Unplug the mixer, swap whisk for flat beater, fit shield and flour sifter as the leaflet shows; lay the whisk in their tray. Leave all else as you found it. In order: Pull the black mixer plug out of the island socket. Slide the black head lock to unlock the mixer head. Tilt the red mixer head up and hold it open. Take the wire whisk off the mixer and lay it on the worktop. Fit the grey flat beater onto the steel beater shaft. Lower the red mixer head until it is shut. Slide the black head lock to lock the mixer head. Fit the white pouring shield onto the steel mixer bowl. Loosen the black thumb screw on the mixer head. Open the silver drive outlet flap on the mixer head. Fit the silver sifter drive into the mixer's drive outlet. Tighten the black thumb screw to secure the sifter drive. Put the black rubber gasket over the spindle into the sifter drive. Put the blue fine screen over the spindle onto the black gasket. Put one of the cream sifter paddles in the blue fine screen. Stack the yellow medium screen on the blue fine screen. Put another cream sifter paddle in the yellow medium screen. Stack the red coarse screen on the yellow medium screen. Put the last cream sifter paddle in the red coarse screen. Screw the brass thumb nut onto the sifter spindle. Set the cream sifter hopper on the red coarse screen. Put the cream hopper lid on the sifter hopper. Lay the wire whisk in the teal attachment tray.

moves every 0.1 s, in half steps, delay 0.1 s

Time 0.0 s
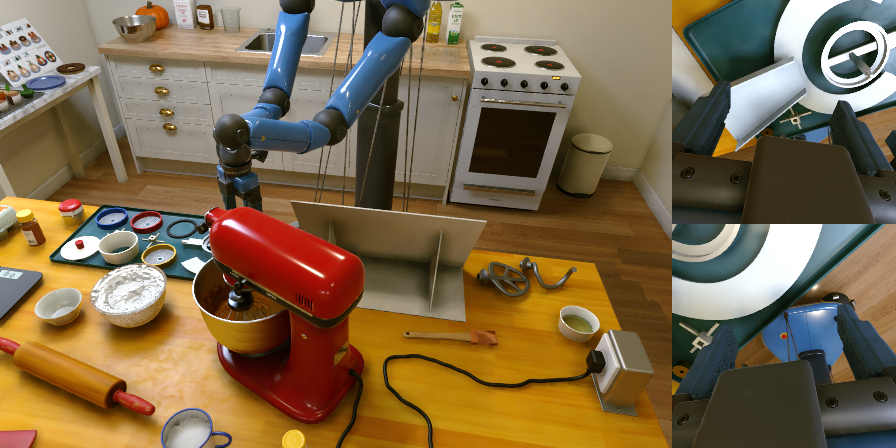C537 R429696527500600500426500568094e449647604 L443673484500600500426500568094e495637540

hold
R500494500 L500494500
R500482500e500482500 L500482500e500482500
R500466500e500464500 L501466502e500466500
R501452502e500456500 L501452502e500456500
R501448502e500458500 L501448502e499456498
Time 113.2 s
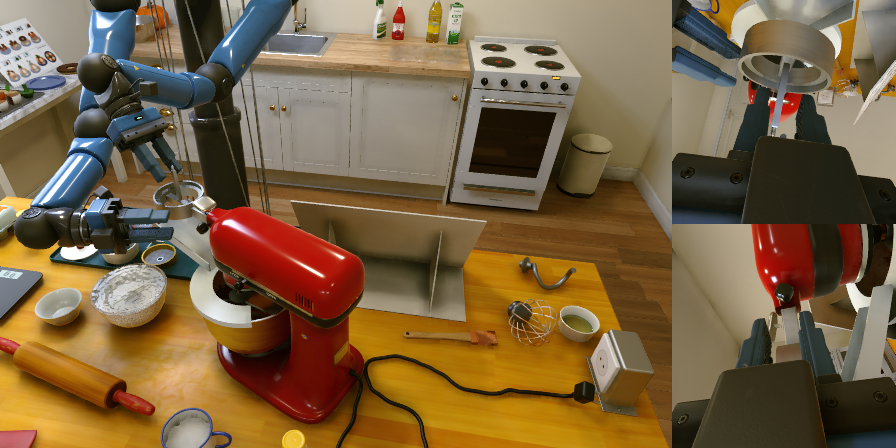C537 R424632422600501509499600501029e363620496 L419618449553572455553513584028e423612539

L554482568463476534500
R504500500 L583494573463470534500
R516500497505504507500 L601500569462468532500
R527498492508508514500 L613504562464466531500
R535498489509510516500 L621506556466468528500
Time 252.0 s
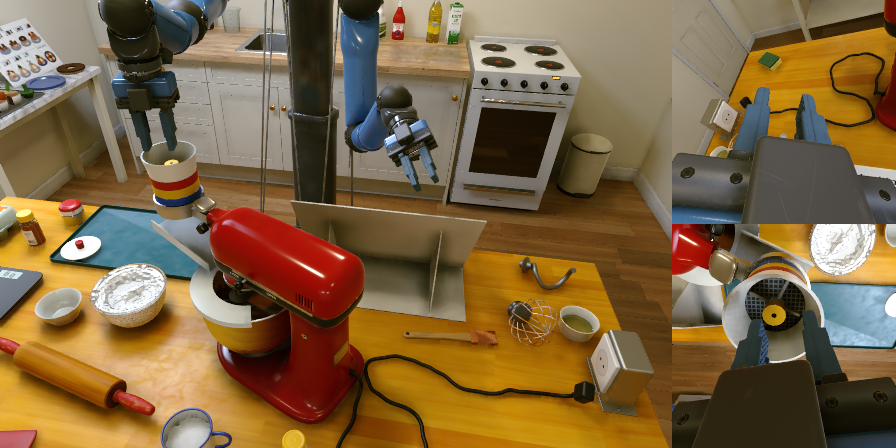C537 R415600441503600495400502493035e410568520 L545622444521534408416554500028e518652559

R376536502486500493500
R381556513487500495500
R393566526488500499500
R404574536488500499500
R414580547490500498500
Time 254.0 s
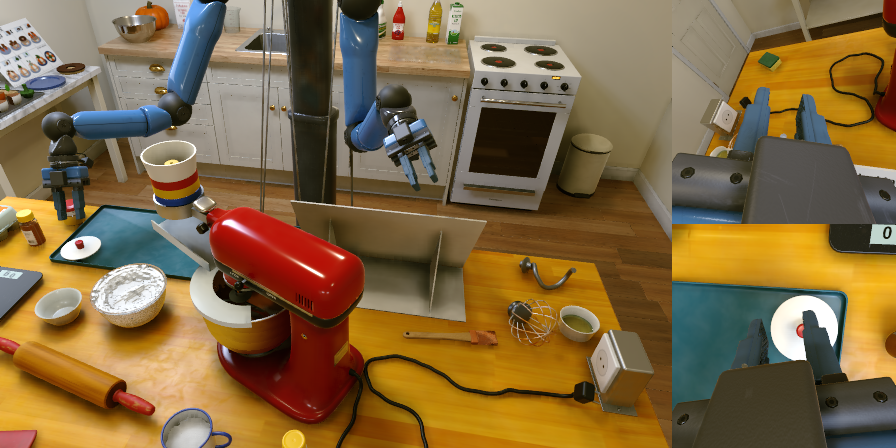C537 R327687494506586450400502493035e380643581 L544622444521534408416554501028e518652558

R491542510493502503500
hold
R500502500
hold
hold
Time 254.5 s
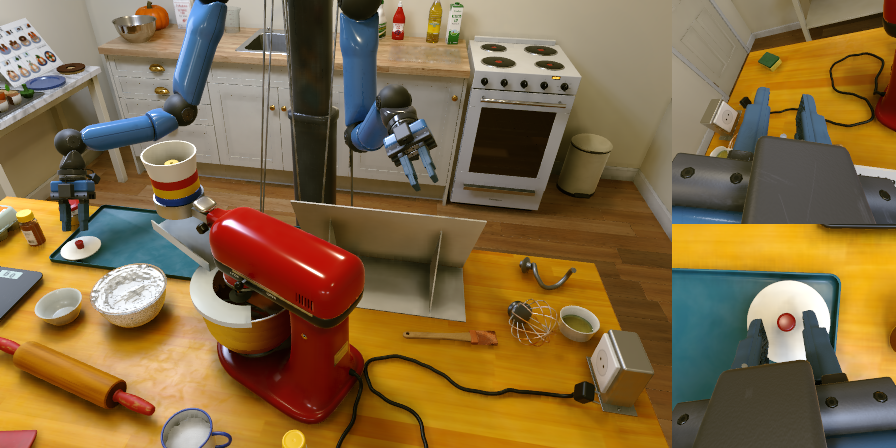C537 R325695496504584445400500494035e381644583 L544622444521534408416554500028e518652559

R498516496
R499534494
R501542493
R500542496
R499530498
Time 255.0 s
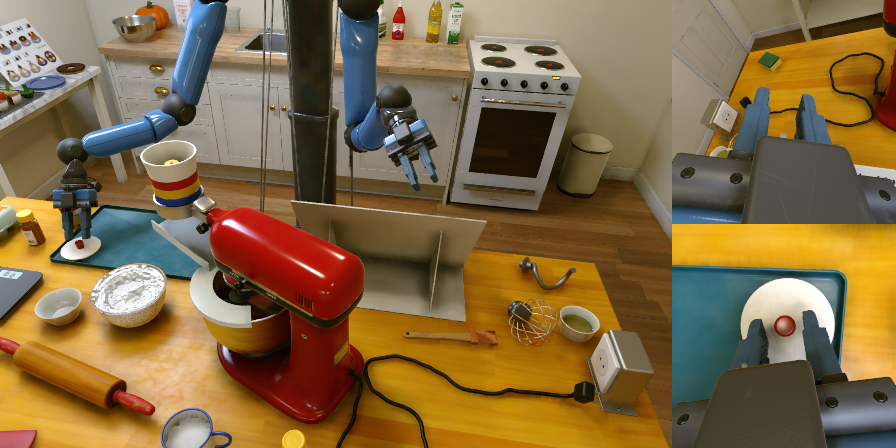C537 R325703495504584445400500494035e380644581 L544622444521534408416554501028e518652559

R500514500
hold
hold
hold
hold
R500500500500500500465
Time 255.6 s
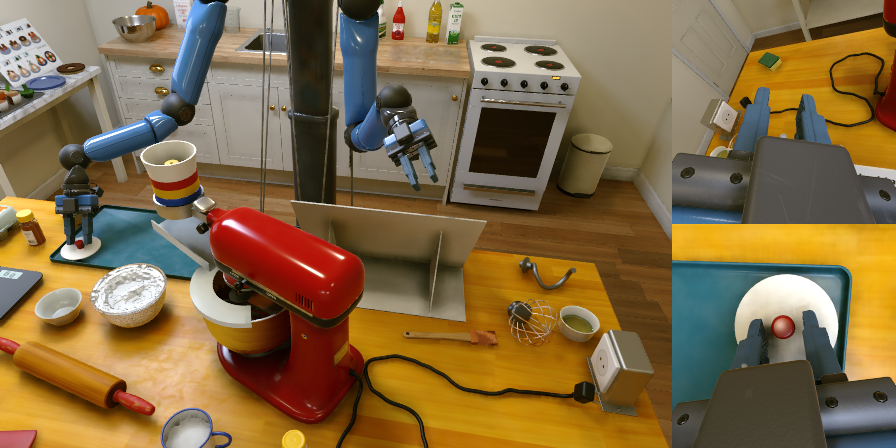C537 R325705495504584445400500494035e380643581 L544622444521534408416554500028e518652559

hold
hold
hold
hold
hold
R500496500
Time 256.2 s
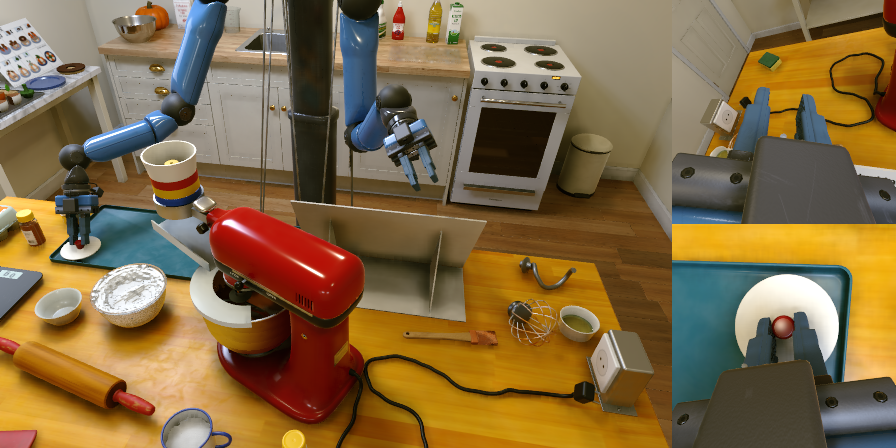C537 R325705495504584445400500494020e380643581 L544622444521534408416554500028e518652559

R500478500
R502452499
R511420495
R523394488498500496500
R540384478496498495500
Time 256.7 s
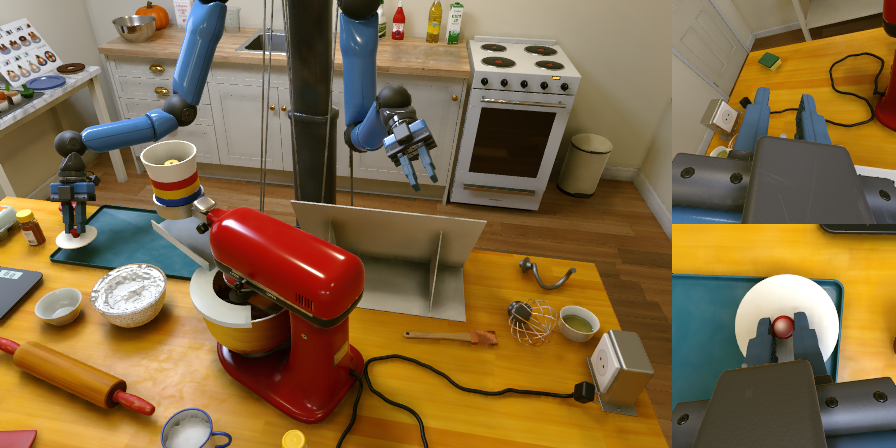C537 R327689493504583445400501494020e382644582 L544622444521534408416554500028e518652558

R553384468496498495500
R562388462496498495500
R567390459496496495500
R571394458496496495500
R573396457496496495500
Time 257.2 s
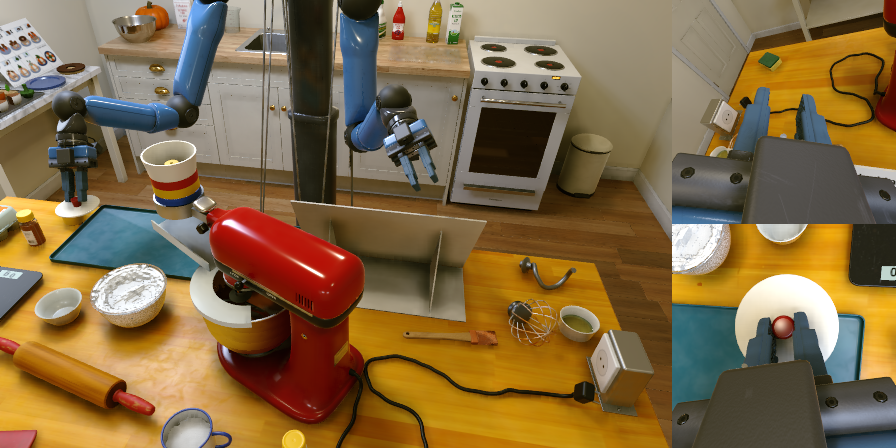C537 R344658484508581442400504492020e384643576 L544622444521534408416554500028e518652559

R575396456496498495500
R575396456495498498500
R576398455495498498500
R576400455494498496500
R577400457492498497500
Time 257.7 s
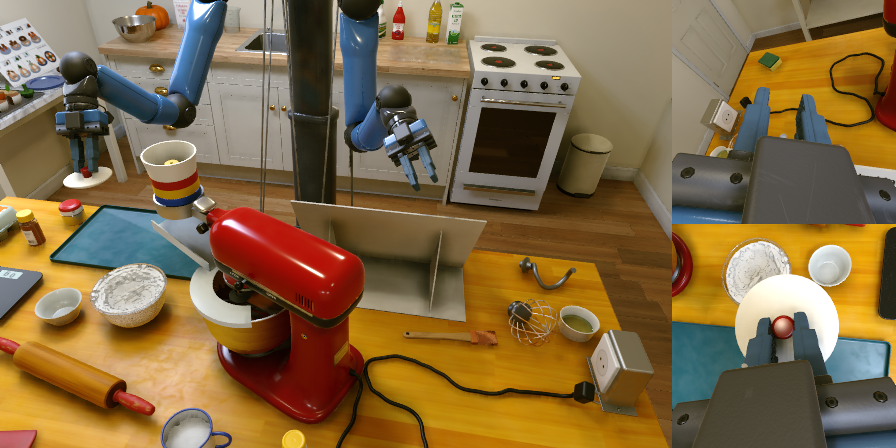C537 R365630472511578438401506490020e386636562 L544622444521534408416554500028e518652559

R579402456492498497500
R583406455
R587410455495500498500
R591416453495500498500
R595422449497498497500
